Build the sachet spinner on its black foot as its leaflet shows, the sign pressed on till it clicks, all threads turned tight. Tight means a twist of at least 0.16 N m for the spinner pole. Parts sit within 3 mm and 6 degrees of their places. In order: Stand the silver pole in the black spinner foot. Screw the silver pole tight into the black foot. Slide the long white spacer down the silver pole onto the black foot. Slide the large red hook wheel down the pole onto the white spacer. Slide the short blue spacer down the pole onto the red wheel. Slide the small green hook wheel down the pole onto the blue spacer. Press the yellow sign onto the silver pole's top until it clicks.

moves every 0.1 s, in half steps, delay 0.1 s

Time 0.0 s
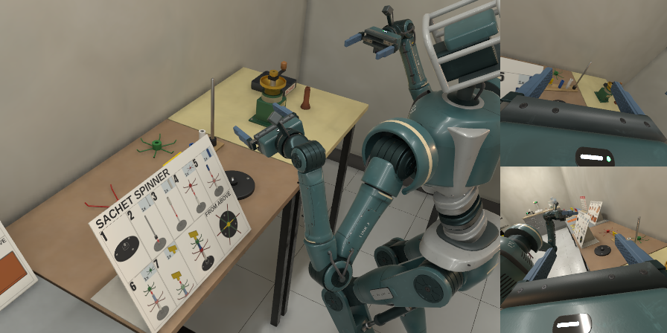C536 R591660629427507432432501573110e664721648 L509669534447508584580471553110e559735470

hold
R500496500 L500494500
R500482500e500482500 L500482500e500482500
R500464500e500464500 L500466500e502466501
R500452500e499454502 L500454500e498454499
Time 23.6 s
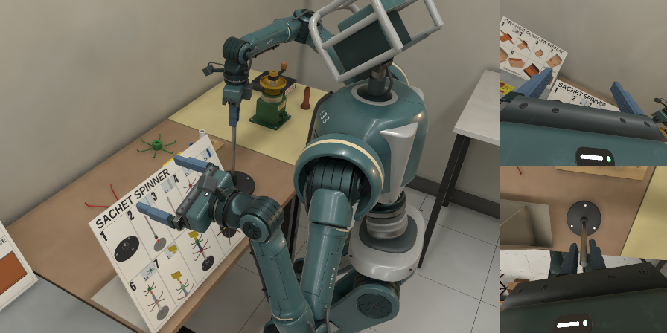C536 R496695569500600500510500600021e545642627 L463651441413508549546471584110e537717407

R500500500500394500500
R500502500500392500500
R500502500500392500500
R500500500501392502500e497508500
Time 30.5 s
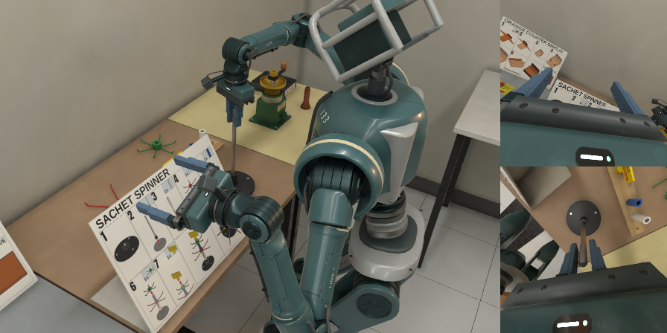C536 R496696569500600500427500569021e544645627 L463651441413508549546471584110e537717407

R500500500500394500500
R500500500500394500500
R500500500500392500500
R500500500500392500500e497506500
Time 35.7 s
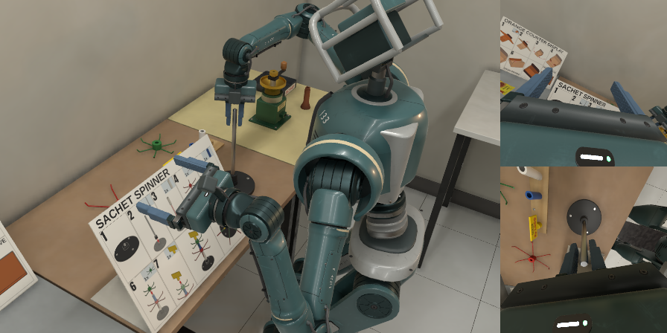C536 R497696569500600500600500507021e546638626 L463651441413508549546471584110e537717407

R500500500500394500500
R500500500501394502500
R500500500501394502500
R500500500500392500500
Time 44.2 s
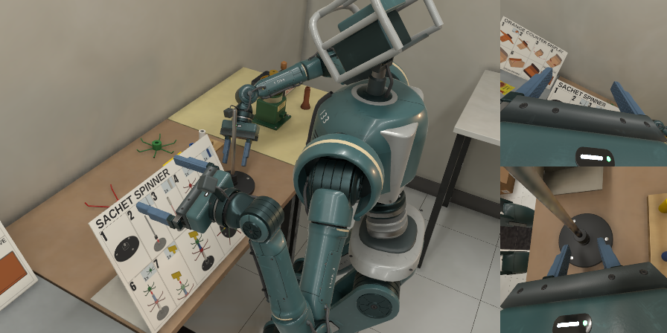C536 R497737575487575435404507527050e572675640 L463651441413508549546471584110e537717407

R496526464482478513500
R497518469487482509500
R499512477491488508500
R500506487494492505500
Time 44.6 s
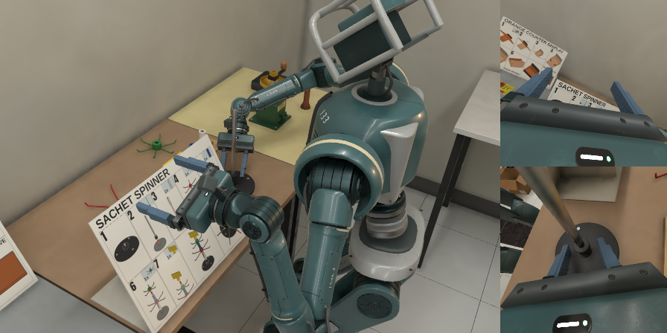C536 R496743568493565425401501511050e567683636 L463651441413508549546471584110e537717407

hold
R499500498
hold
R500500500500500500460
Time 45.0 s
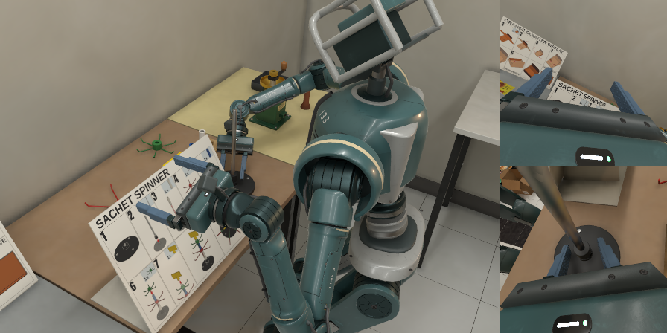C536 R496743567494564423400500508050e566685636 L463651441413508549546471584110e537717407

R502500499500500500460
R502500499500500500460
R500500500500500500461
hold
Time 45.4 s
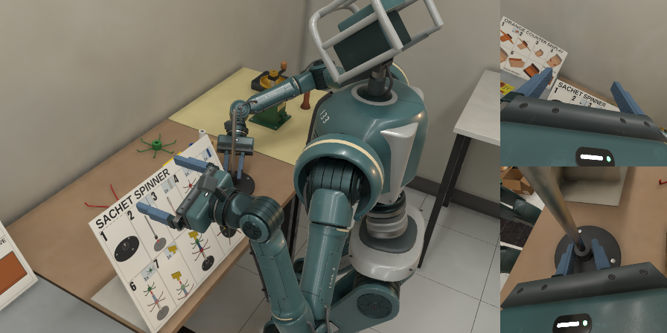C536 R497743567494563423400500508028e566685636 L463651441413508549546471584110e537717407

hold
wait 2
R497500500501508502500
R500500497500516500500
R500500497500526500500
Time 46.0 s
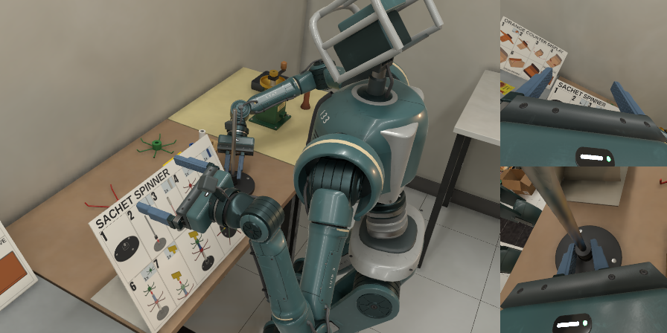C536 R497743567493564423400500510027e567685636 L463651441413508549546471584110e537717407

R499500496500532500500
R499500498500536500500
R499502498500538500500
R499502498500538500500
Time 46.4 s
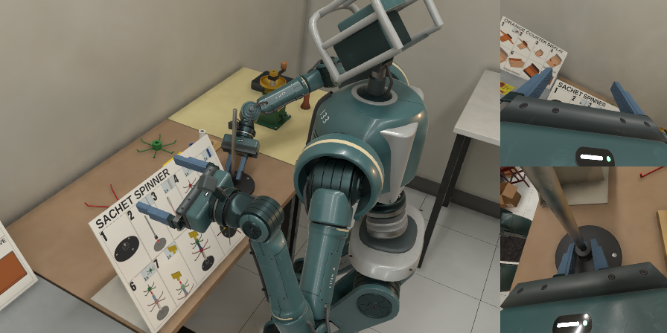C536 R496743567479564426404500528027e573683638 L463651441413508549546471584110e537717407

R500502500500534500500
R501502502500528500500
R503502503500520500500
R505502503500512500500
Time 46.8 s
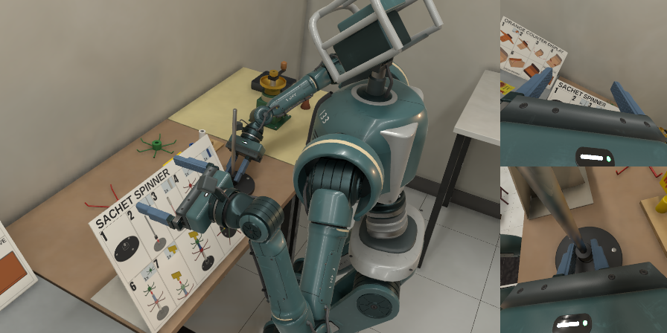C536 R496743566461564434414500551028e577681640 L463651441413508549545471584110e537717407

hold
hold
hold
R504500499
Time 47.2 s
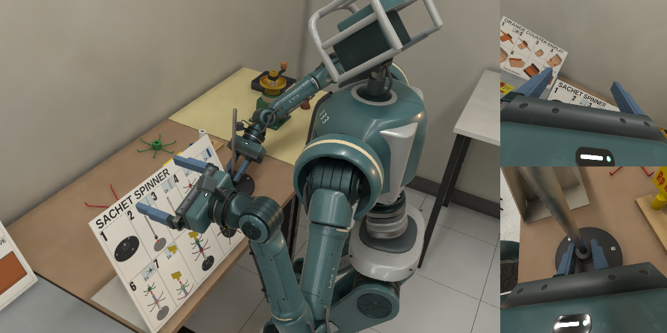C536 R495743566456564437418500557027e578680640 L463651441413508549545471584110e537717407

R502500496500500497520
hold
hold
hold
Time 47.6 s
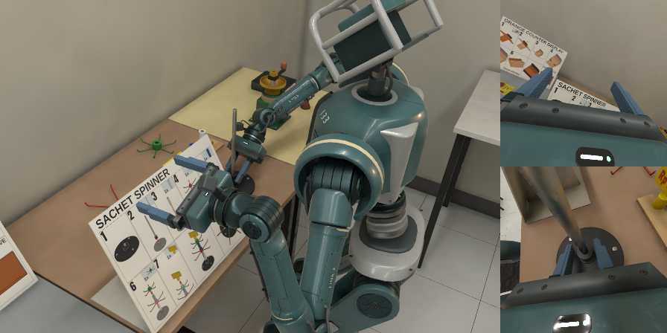C536 R495743566457564436418500557037e577680640 L463651441413508549546471584110e537717407

hold
hold
R500498503
R508488512
R515476524
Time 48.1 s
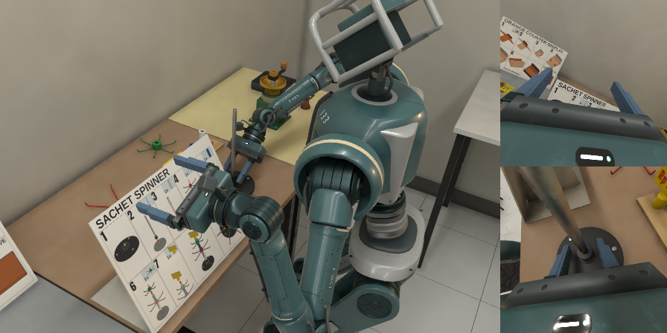C536 R496743566457564437418501557047e577680640 L463651441413508549546471584110e537717407

R523464536
R523456549500502500500
R510454560498510501500
R491458569498518501500
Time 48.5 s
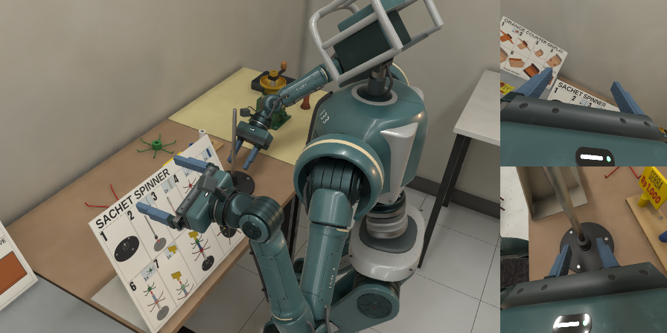C536 R500734576455564438419500558047e586675642 L463651441413508549546471584110e537717407

R472464574500526500500
R457470579500532500497
R451472581498534501500e504484502
R453476580498536501500e501486502
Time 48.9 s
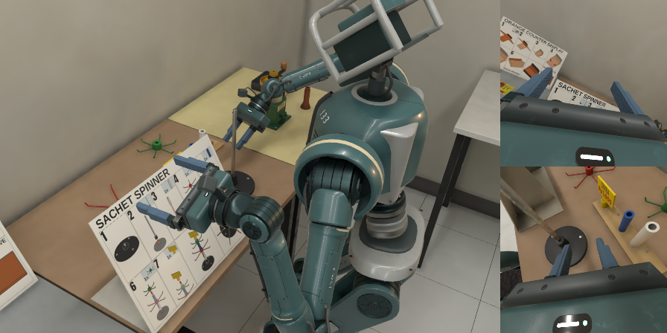C536 R493727592443564448432500574044e593671643 L463651441413508549546471584110e537717407

R451478581498536501500e496490501
R449484576500534500500e486490502
R449504554500530500500e474498501
R452522533501526502500e467510499
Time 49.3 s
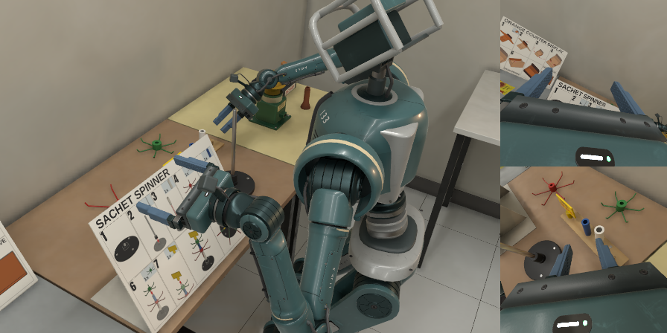C536 R482723609431563464454501589044e592668643 L463651441413508549546471584110e537717407

R466530516501520502500
R480522504500514500500
R492512499
hold
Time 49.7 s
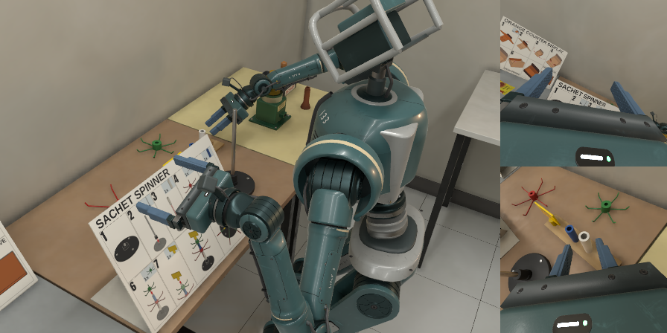C536 R476728612427563473466501594044e586670643 L463651441413508549546471584110e537717407

hold
hold
R492512497
R485524495
R481530493
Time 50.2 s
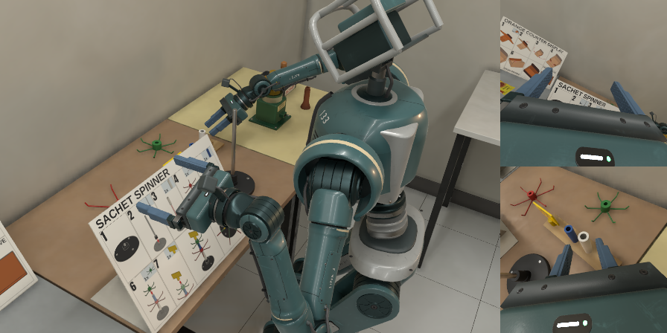C536 R475729611427563473466501594044e584671643 L463651441413508549546471584110e537717407

R478532493501500502500
R475534492
R478534493
R483528496
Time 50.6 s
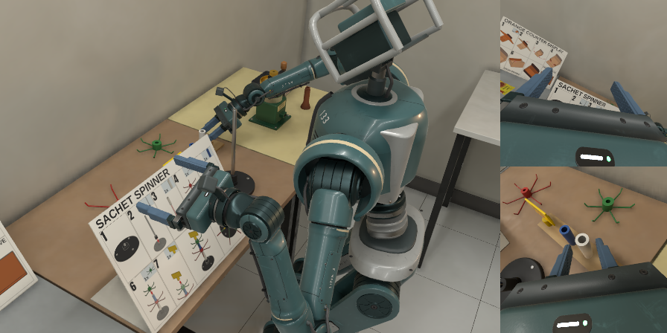C536 R470736610427563473466500594044e578674641 L463651441413508549546471584110e537717407

R487520498500500500460
R493512498500500500460
R497504500500500500460
hold
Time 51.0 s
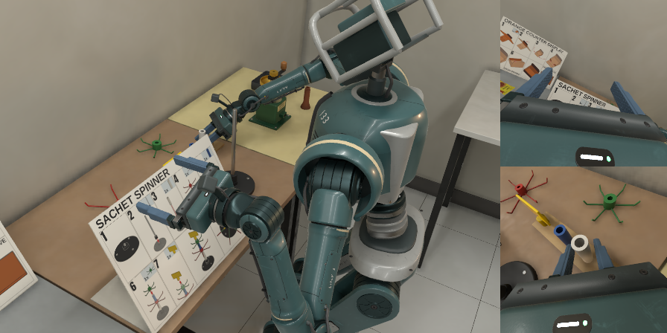C536 R467741609427563473465500594032e575677640 L463651441413508549546471584110e537717407

hold
hold
hold
hold
R500480500
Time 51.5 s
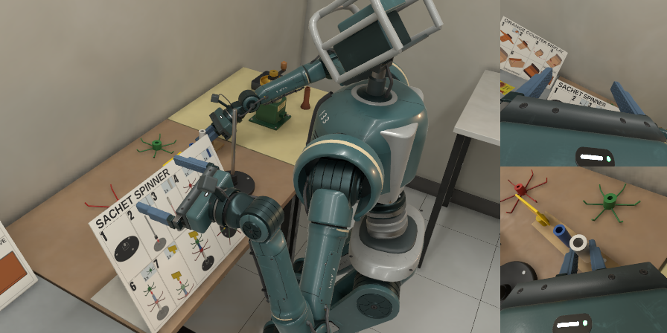C536 R467741609427563473465500594021e575677640 L463651441413508549546471584110e537717407

R499458498
R503438495
R508428485500496500500e515468508
R517418467500488500500
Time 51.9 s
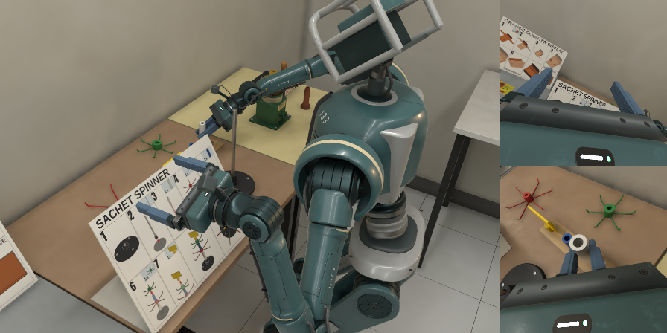C536 R467733608427563473465500594021e576674641 L463651441413508549546471584110e537717407

R525416449500482500500
R532416439500478500500
R533416437500478500500
R535414436500476500500
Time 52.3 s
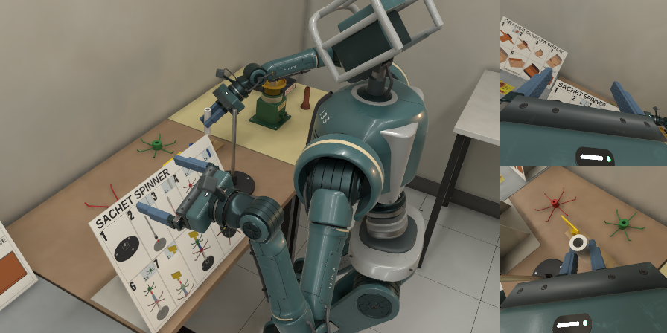C536 R473712597431563463453500588021e580668643 L463651441413508549546471584110e537717407

R533416437499476498500
R530416437499478498500
R532416436500478500500e493472501
R533416437500478500500e487472500
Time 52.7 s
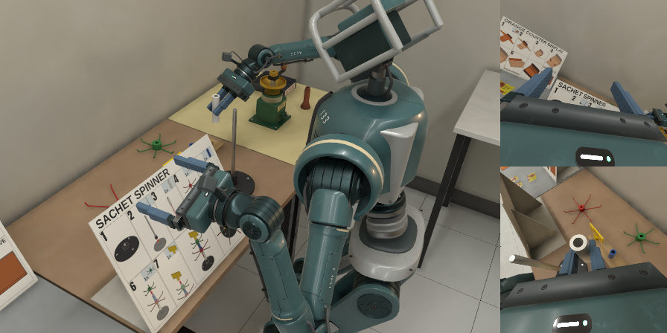C536 R480696585438563453440500580021e582663643 L463651441413508549546471584110e537717407

R534416439500478500500e483474496
R531426444500480500500e480476496
R525434452500482500500
R518450463500486500500
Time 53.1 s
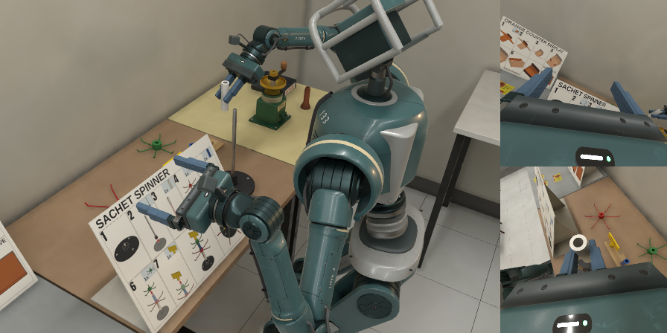C536 R488676571447563444427499568021e579657643 L463651441413508549546471584110e537717407

R512468477500492500500
R506484489497496500500
hold
R498500501500500500500
